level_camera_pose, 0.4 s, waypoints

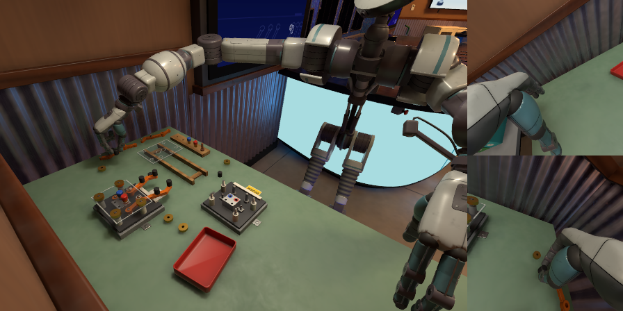R -458 525 792, 1 100 -1, -89 1 -45, 3, tips 21 40 153, 24 72 155, 9 56 79. L 311 359 222, -1 100 0, 55 1 84, 119, tips 21 14 152, 30 -130 154, 6 -130 154. Base. Camera 600, 2 56 83, 100 -4 0
R386631448501600499411501455003t500500500i500500500m500500500 L578590305499600500555501584119t500500500i500500500m500500500 B500500500

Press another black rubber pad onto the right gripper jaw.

R364632455501600500411501455000t503520494i503480493
